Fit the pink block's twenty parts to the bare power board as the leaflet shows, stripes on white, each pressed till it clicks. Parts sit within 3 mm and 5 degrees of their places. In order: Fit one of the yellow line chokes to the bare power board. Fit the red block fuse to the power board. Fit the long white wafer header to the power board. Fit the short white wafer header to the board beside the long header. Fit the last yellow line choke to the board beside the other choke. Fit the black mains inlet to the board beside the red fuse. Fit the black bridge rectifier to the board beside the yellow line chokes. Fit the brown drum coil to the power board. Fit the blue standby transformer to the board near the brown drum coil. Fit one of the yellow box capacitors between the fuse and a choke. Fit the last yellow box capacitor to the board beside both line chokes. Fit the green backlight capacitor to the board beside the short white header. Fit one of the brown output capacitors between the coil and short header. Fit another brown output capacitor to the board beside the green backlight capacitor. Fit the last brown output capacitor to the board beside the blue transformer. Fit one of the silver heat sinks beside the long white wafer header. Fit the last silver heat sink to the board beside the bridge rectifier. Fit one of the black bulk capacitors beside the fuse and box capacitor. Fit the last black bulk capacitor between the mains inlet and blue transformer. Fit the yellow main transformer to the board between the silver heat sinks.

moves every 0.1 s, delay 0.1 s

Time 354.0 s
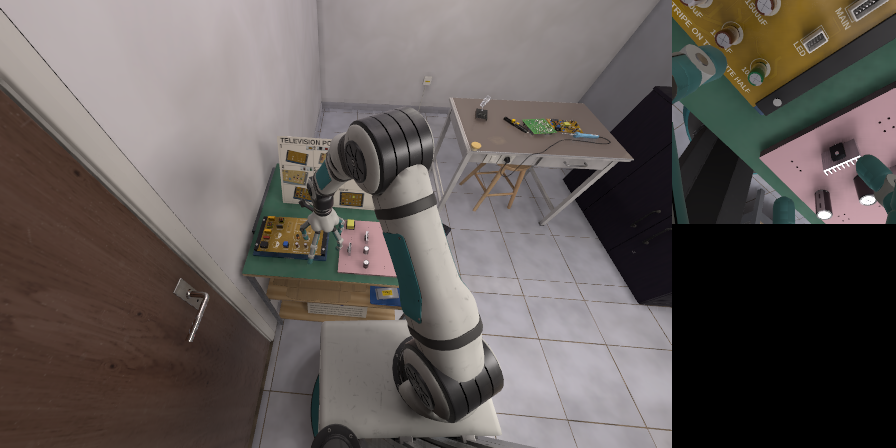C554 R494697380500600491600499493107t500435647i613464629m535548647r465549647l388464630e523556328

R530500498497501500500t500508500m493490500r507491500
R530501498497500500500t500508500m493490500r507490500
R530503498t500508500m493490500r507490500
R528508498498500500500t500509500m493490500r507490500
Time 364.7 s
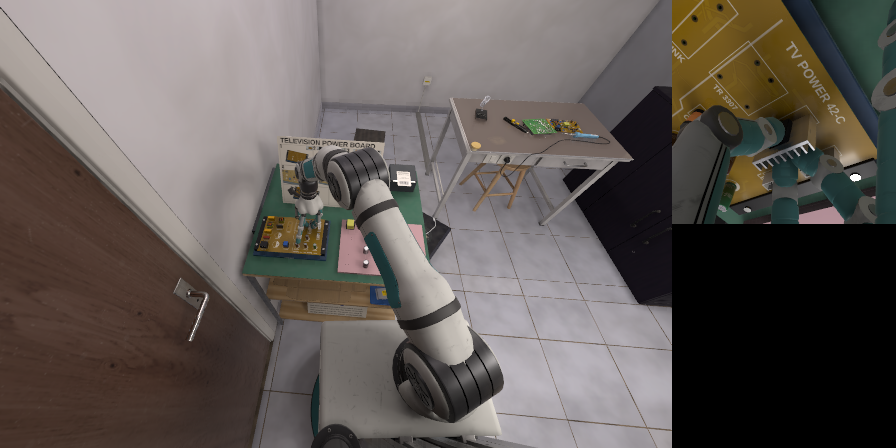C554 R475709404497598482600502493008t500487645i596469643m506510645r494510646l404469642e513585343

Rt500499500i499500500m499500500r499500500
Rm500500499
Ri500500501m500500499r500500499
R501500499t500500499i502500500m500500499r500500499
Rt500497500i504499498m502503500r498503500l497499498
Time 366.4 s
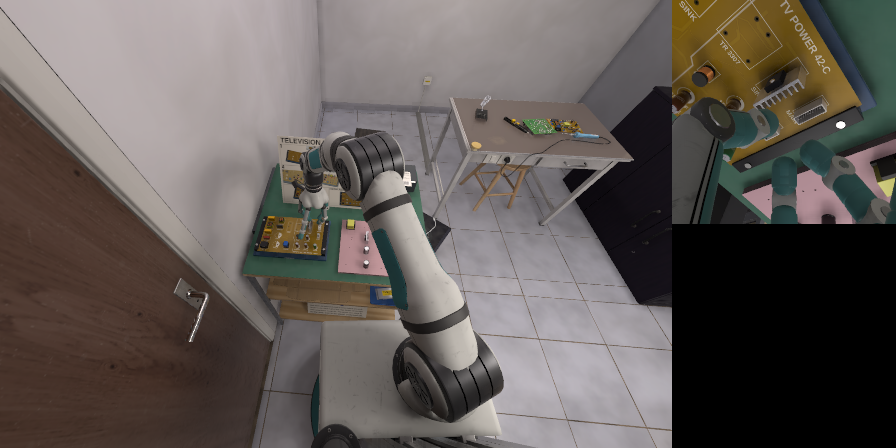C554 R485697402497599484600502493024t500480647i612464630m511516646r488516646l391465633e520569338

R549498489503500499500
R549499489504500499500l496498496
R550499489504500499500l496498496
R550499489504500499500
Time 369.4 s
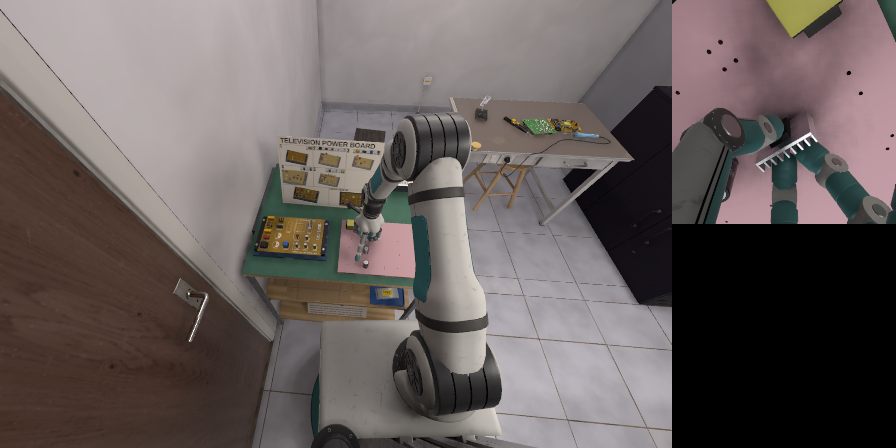C554 R532713393500600500600500493014t500485648i612464630m509512648r491513647l390464632e540564339

Rt500524484i494502505m488483487r511484488l502500501
Rt500531477m484478481r515478481l505501504
R501498499t500529478i494502505m486478482r513479482l506502505
R501493499i494502505l504502503
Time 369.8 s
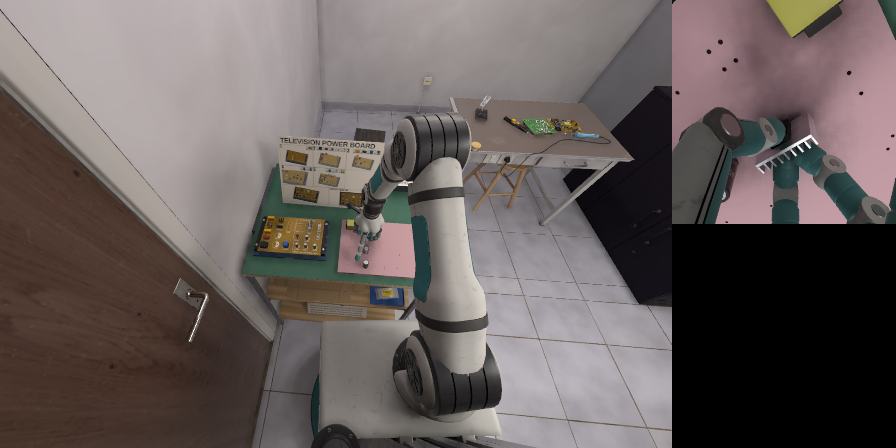C554 R532713393500600500600500493009t500488646i607465634m506512645r494512646l395466636e540564339

R501487499i494502505l503501502
R501477499t500528479i494502504
R499469500i494502504
R488466501i494502504m488477483r512478483l498499499
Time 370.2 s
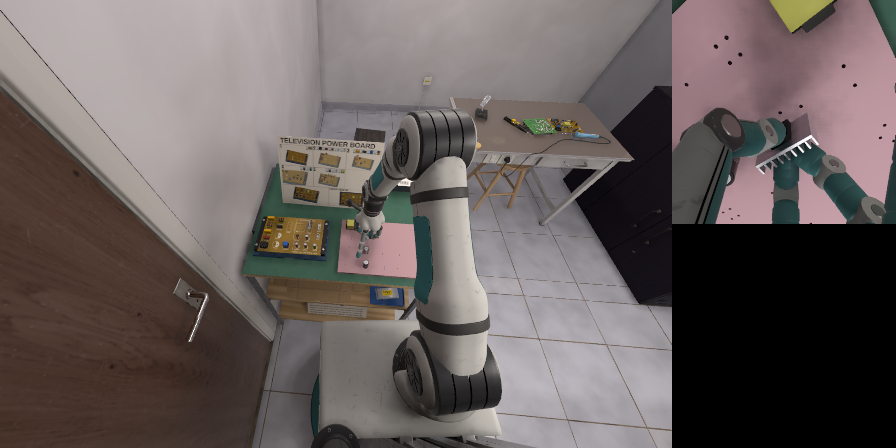C554 R532706393500600500600500493009t500488646i600468639m507511645r494511645l403468642e540558335

R475468503i493502504
R462478506
R455490507
R452497507i497501501r511478483
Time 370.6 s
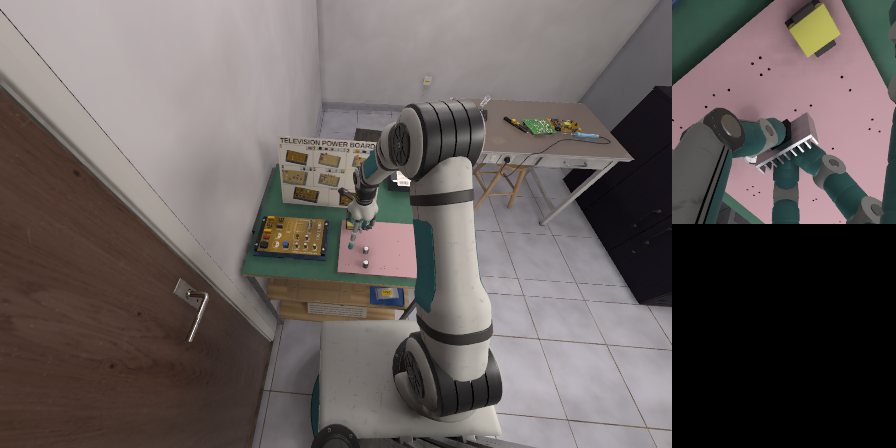C554 R519695396500600500600500493009t500488646i593470643m507511645r494511645l401467640e533555331

R452499507
R452499506500500501500i497501501
R453499506
R453499507
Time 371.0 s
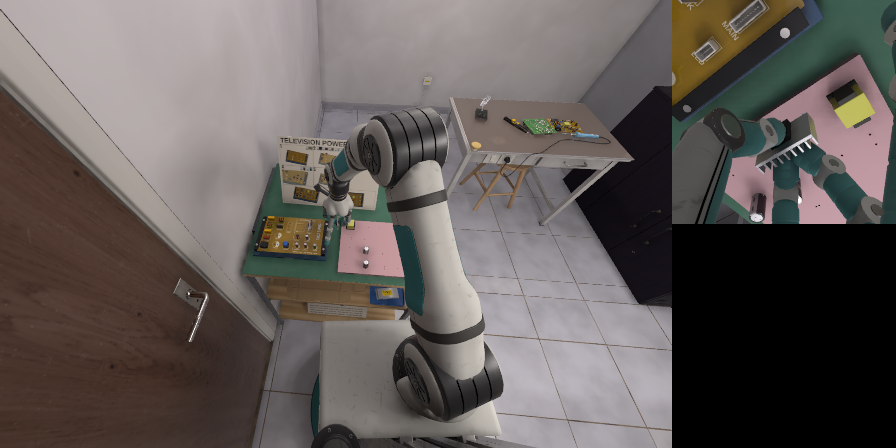C554 R498695398500600500600500493009t500488646i590471645m507511645r494511645l400467640e523560332

R452499507500500501500
R452499507
R452499507m489477483r511477483
R452499507
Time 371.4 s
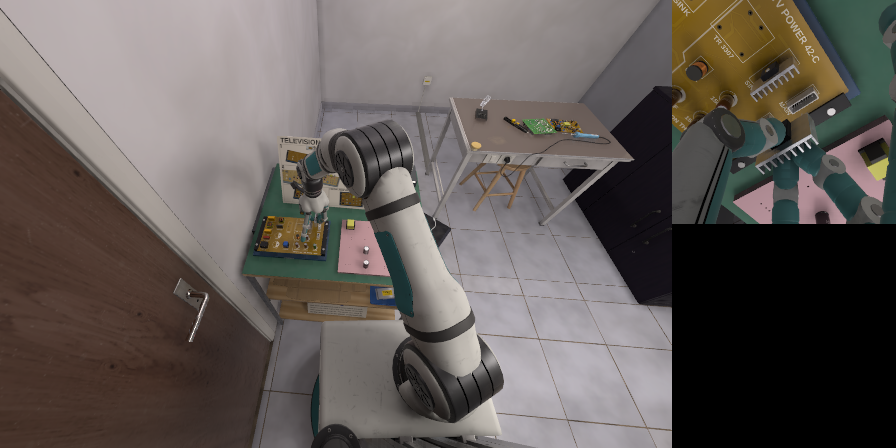C554 R477695402500600500600500493009t500488646i589471645m507511645r494511645l400467640e513568333

R454501507
R459507506501499502500
R467514504
R482519502500500501500
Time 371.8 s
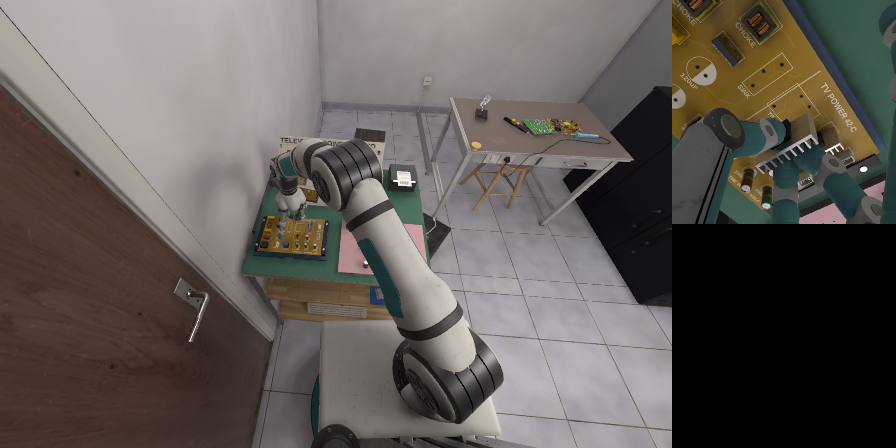C554 R457697405499600500600501493009t500488646i589471645m507511645r494511645l400467640e504578335

R495520500m490476483r510477483
R501516500
R502510499
hold
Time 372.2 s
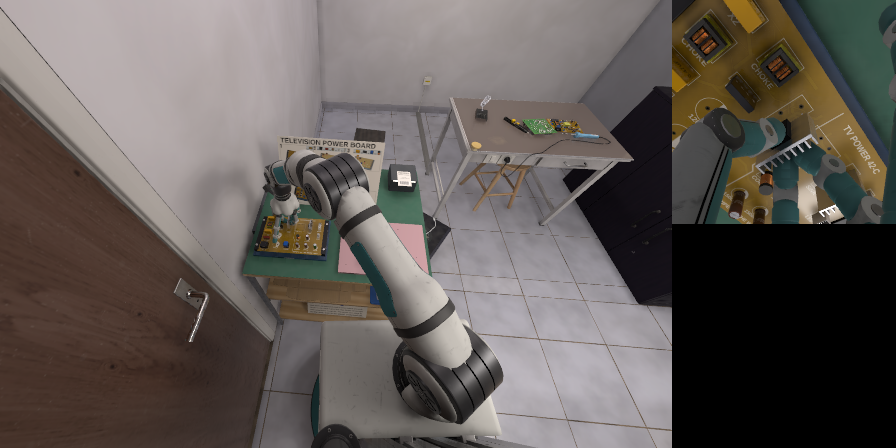C554 R454706405498600499600502493009t500488646i589471645m507511645r494511645l400467640e502584336

R501500499
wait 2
R501499499
R501500499500501500500
R501502499
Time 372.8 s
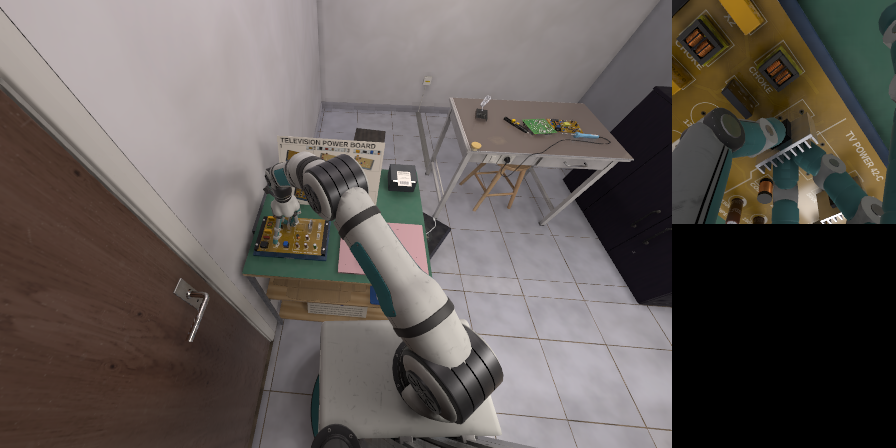C554 R454707405498600500600502493009t500488646i589471645m507511645r494511645l400467640e502585337

R501503499m491476483r509476483
R501503499
R501502499
hold
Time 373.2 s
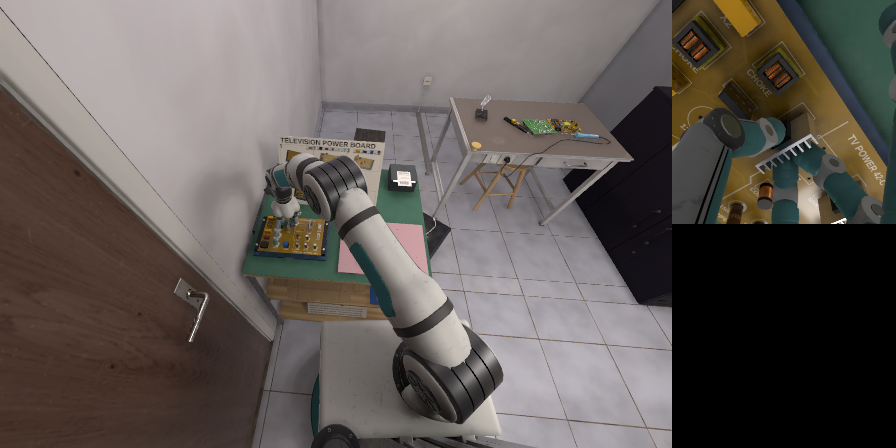C554 R454708405498600500600502492009t500488646i589471645m507511645r493511645l400467640e502586337

hold
R501502499
R501505499
R501507498
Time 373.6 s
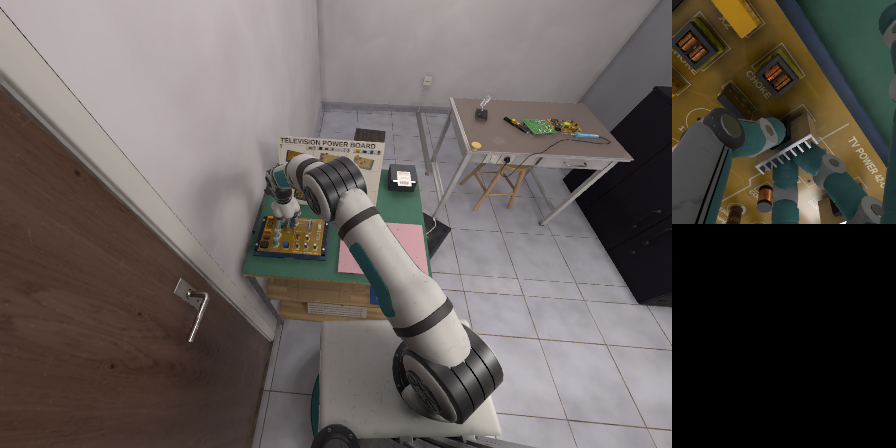C554 R454709406498600500600502492009t500488646i589471645m507511645r493511645l400467640e502586337

R501509498
hold
Rm486479483r513480483
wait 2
R502503499
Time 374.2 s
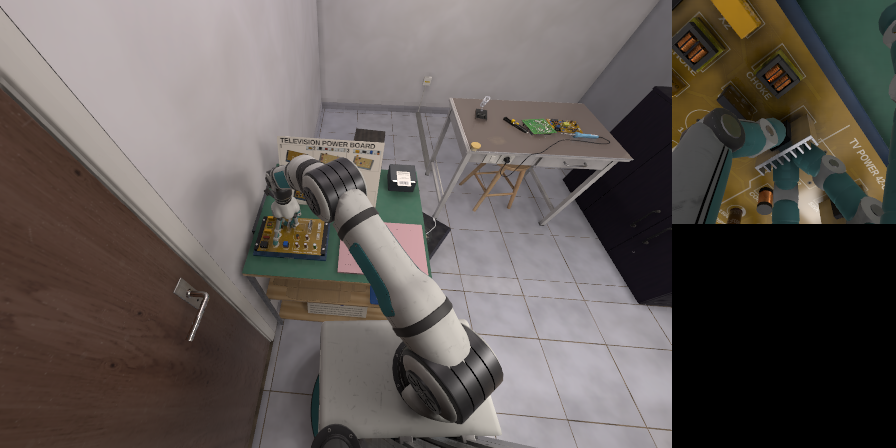C554 R453709406498600500600502492009t500488645i589471645m506511645r494511645l400467640e501587338

R502499499t500522485m489483488r510484488
R502499499t500508496m496494497r504494497
Rt500499500m500500499r500499500
R501499498m500500499r500500499
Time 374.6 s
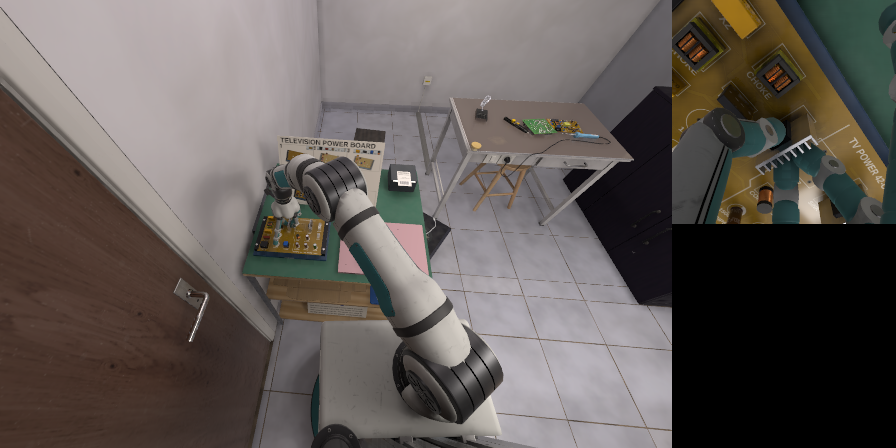C554 R454709405498600500600502492011t500487646i589471645m507512646r493512646l400467640e502586337

Rt500500499m500500499r500500499
Rt500500499m500500499r500501499
Rt500498500m501502500r498502500
Rt500497500m502502500r498502500
Rt500497499m502502500r499501500
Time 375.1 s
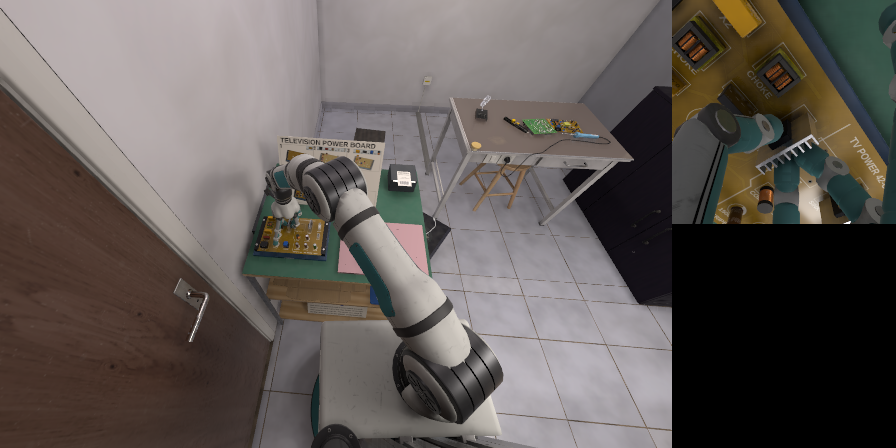C554 R454709405498600500600502492017t500484646i589471645m508514645r492515645l400467640e502586337

Rt500498500i508497496r499501500l496499497
Rt500498501i513496492m502501501r498501501l493498494
R501495500i513496492m502501501l490497492
R501491500i513496491r498501501l491497493
